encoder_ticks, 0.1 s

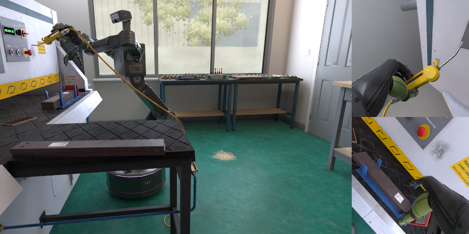R joints 126 65 -101 134 81 -85 74, 392 -228 296, -1 0 -100, 100 -9 -1, 95, tips 15 -8 124, 24 102 126, 6 102 126, -10 40 66, -21 39 60. L joints 120 62 -119 128 -18 -92 72, 532 345 469, 73 68 -10, -34 24 -91, 29, tips 15 -21 125, 21 -64 126, 4 -65 125, -13 -64 122, -27 -60 109. Torso joints 392. Base. Camera 635 1791 359, -49 -84 -26, -86 50 0
3483,2788,898,3575,2967,1080,2891,95,15,-8,124,24,102,126,6,102,126,-10,40,66,-21,39,60,3415,2756,697,3499,1841,996,2867,29,15,-21,125,21,-64,126,4,-65,125,-13,-64,122,-27,-60,109,392,0,0,2048

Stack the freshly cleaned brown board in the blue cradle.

3483,2788,897,3575,2967,1080,2892,95,15,-9,124,24,102,126,6,102,126,-10,40,66,-21,39,60,3416,2756,698,3500,1841,996,2867,14,15,-36,122,21,-59,125,4,-62,124,-12,-61,121,-27,-60,109,392,0,0,2048
